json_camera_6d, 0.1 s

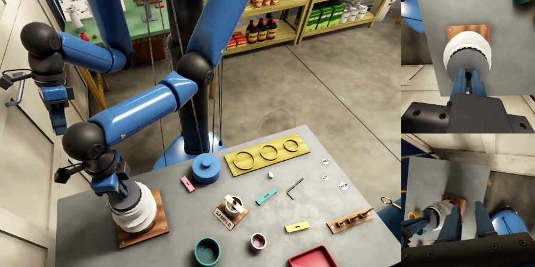R -383 -17 638, -10 87 48, -62 -43 65, 27. L -213 149 626, 3 60 80, 11 79 -60, 12. Base. Camera 1620, -3 -60 -80
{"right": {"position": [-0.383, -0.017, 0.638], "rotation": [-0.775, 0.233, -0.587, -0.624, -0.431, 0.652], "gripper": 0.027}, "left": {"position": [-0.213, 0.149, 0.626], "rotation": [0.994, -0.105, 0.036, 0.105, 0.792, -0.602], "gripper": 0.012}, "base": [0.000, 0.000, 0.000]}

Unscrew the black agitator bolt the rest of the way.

{"right": {"position": [-0.383, -0.017, 0.639], "rotation": [-0.775, 0.233, -0.588, -0.624, -0.431, 0.652], "gripper": 0.027}, "left": {"position": [-0.214, 0.149, 0.626], "rotation": [0.838, -0.452, 0.306, 0.545, 0.659, -0.519], "gripper": 0.022}, "base": [0.000, 0.000, 0.000]}
